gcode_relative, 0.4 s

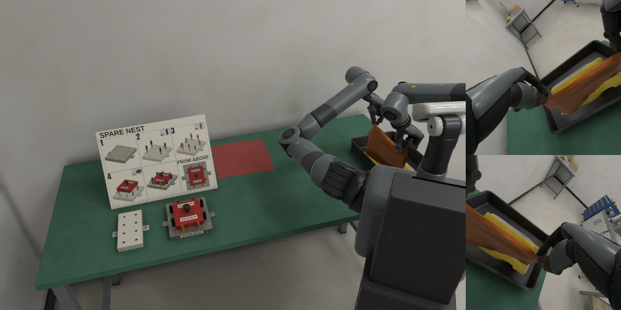R 456 52 982, -4 6 -100, 60 -79 -7, 0, tips 15 37 122, 24 50 123, 6 45 64, -14 43 56. L 607 178 998, -5 5 -100, -61 79 7, 0, tips 16 -53 121, 25 -64 124, 6 -46 64, -14 -43 56. Base. Camera -801 132 1778, 73 36 -58, 41 -91 -6

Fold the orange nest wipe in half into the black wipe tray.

T1 G91 G1 X-0.2 Y0.1 Z-15.2
T2 G91 G1 X-0.5 Y0.1 Z-15.2
